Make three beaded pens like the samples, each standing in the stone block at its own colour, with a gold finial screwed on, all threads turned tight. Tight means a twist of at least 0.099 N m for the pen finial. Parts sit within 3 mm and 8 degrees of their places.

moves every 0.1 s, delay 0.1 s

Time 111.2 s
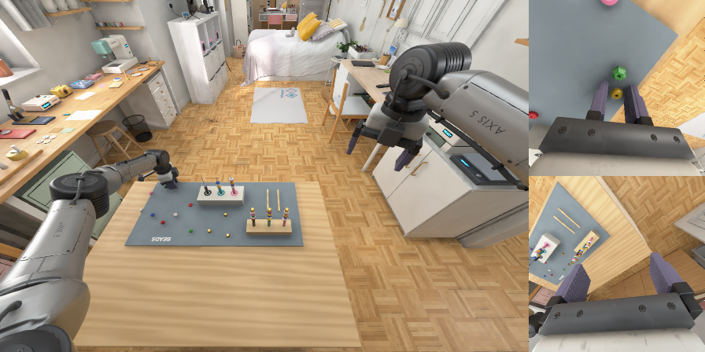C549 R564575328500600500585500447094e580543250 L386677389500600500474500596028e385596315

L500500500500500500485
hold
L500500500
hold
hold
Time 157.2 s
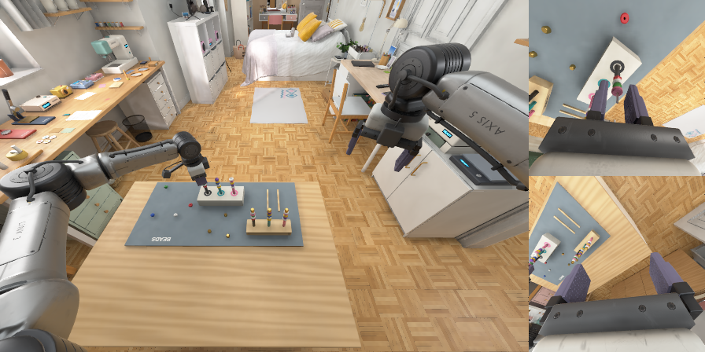C549 R564575328500600500585500447094e580543250 L433643367500600500458500591028e374583309

L464517475
L463525474
L464530475
L465532476
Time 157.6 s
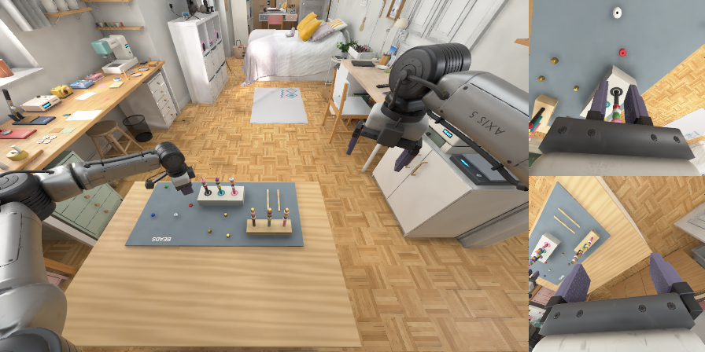C549 R564575328500600500585500447094e581543250 L418651357500600500458500591028e363581298

L468535478
L471536480
L480532486
L489525493
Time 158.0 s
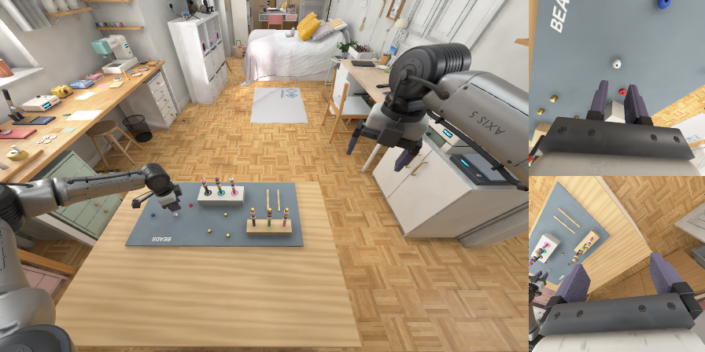C549 R564575328500600500585500447094e581543250 L405666348500600500458500591028e359580293

L496514497
L499505499
hold
hold
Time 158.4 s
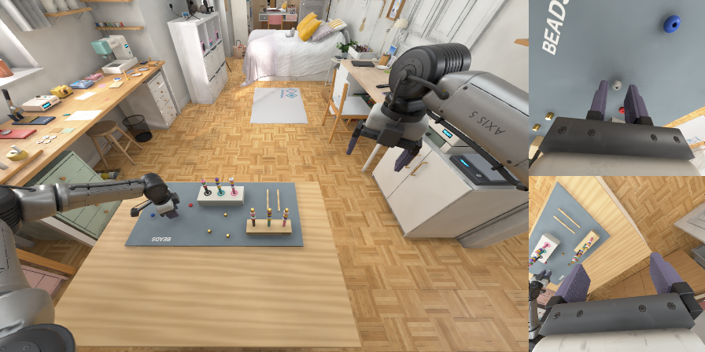C549 R564575328500600500585500447094e580543250 L403671346500600500458500591028e359581293

hold
hold
L500505500
L500511500
L501513500
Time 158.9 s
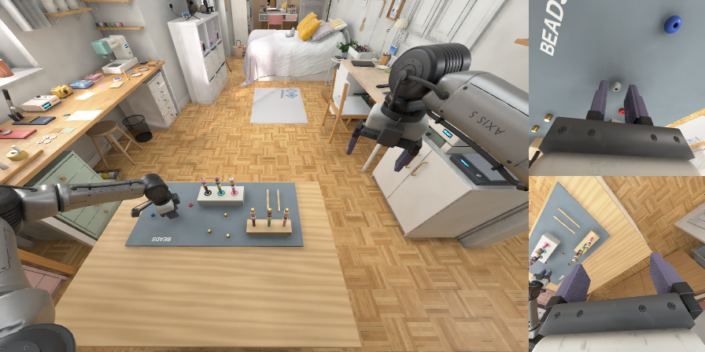C549 R564575328500600500585500447094e580543250 L403674346500600500458500591028e360582294

L501512500
L500508500
hold
hold
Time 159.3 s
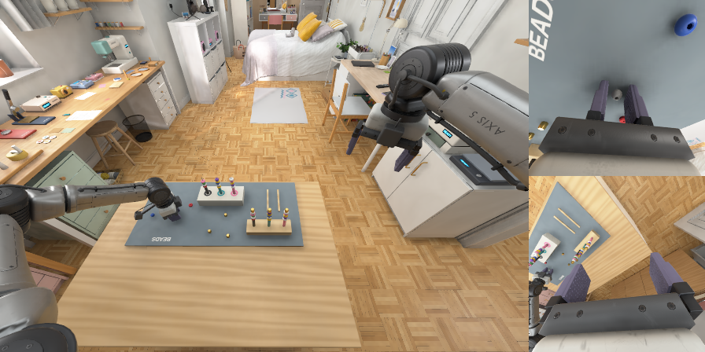C549 R564575328500600500585500447094e580543250 L403677346500600500458500591028e361583295

L500500500500500500484
hold
hold
hold
hold
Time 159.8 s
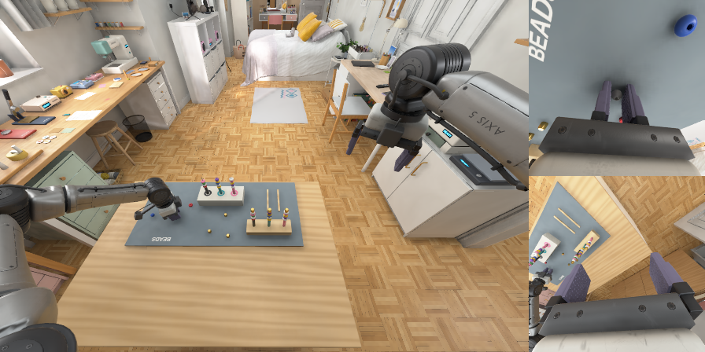C549 R564575328500600500585500447094e580543250 L403677346500600500458500591015e361583295

hold
L500499500500500500496
hold
L500500500
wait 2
L501491501
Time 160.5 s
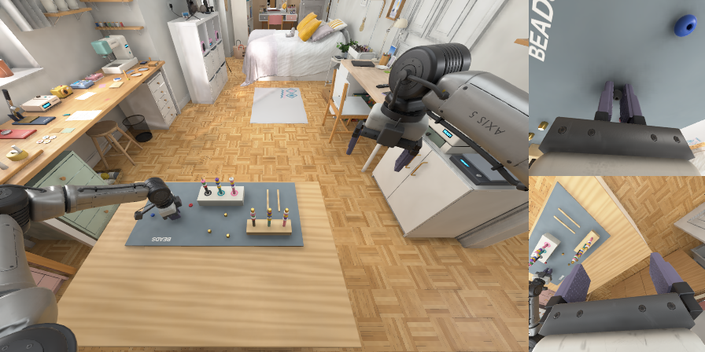C549 R564575328500600500585500447094e580543250 L403677346500600500458500591015e361583295

L503480502
L507468505
L512461509
L519458513
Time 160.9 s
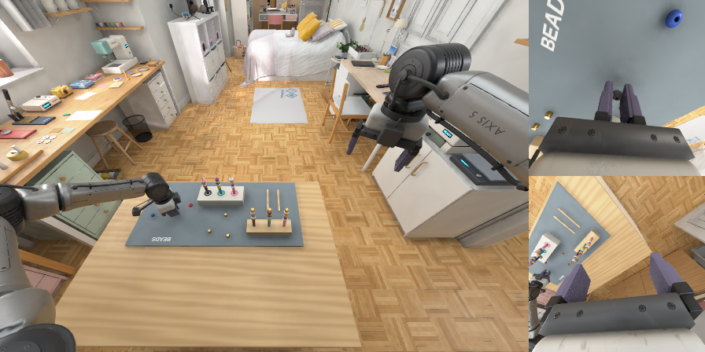C549 R564575328500600500585500447094e580543250 L405667348500600500458500591015e359580293

L523459516
L527462519
L530464520
L532466522e518500522
